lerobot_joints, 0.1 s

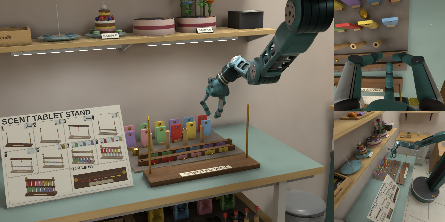R joints 33 47 45 44 -69 104, 630 -256 147, 18 -1 -98, -82 -55 -14, 22, tips 0 -25 151, 14 8 150, -14 8 150. Torso joints 743. Base. Camera -502 1053 667, 71 -65 -28, -68 -73 -3
{"j1.pos": 33.0, "j2.pos": 47.1, "j3.pos": 44.6, "j4.pos": 44.0, "j5.pos": -69.4, "j6.pos": 103.9, "grip.pos": 15, "thumb_x.pos": 0.0, "thumb_y.pos": -25.3, "thumb_z.pos": 150.6, "index_x.pos": 14.5, "index_y.pos": 8.4, "index_z.pos": 150.0, "middle_x.pos": -14.4, "middle_y.pos": 8.3, "middle_z.pos": 150.1, "t1.pos": 743.1, "forward.pos": 0.0, "left.pos": 0.0, "turn_left.pos": 0.0}

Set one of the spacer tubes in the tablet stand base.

{"j1.pos": 28.5, "j2.pos": 43.3, "j3.pos": 50.0, "j4.pos": 35.1, "j5.pos": -54.7, "j6.pos": 126.4, "grip.pos": 20, "thumb_x.pos": 0.0, "thumb_y.pos": -23.7, "thumb_z.pos": 152.5, "index_x.pos": 19.6, "index_y.pos": 11.9, "index_z.pos": 152.2, "middle_x.pos": -19.6, "middle_y.pos": 11.9, "middle_z.pos": 152.3, "t1.pos": 743.1, "forward.pos": 0.0, "left.pos": 0.0, "turn_left.pos": 0.0}
